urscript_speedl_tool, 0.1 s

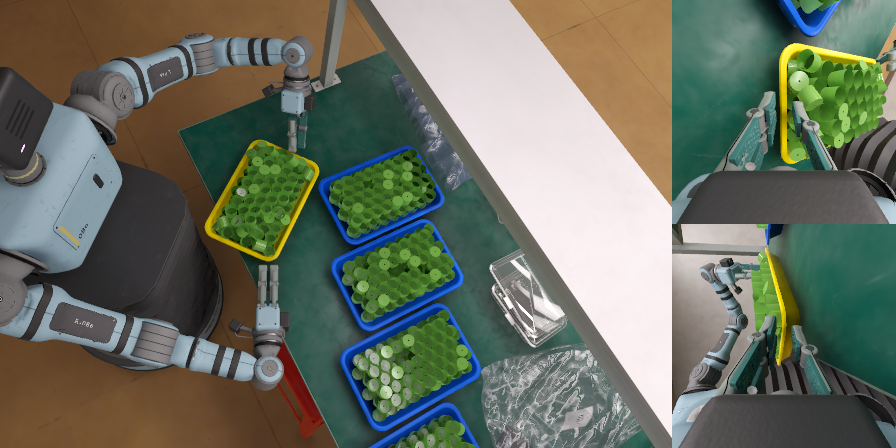R -26 1177 311, -4 21 98, 1 98 -21, 19. L 26 1156 657, 2 82 -57, -34 -53 -78, 21. Camera 1219, 11 93 35, 99 -11 0

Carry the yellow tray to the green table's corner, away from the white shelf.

speedl(in_tool([-0.002, -0.001, 0.055, 0.00, 0.00, 0.00]), a=5) # right
rq_move(215) # right
speedl(in_tool([-0.003, 0.003, 0.053, 0.00, 0.00, 0.00]), a=5) # left
rq_move(210) # left
